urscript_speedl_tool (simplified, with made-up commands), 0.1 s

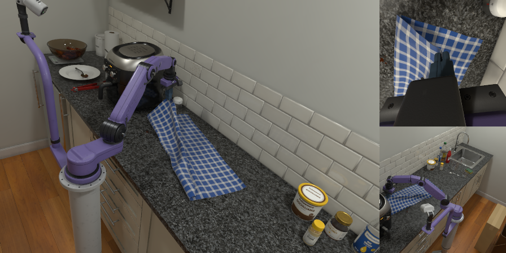R -13 667 1347, 7 99 11, 61 -13 78, 2. Camera 809, 9 53 84, 99 -16 0

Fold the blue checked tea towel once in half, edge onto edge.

speedl(in_tool([0.012, -0.009, -0.147, 0.00, 0.00, 0.00]), a=5)
rq_move(255)
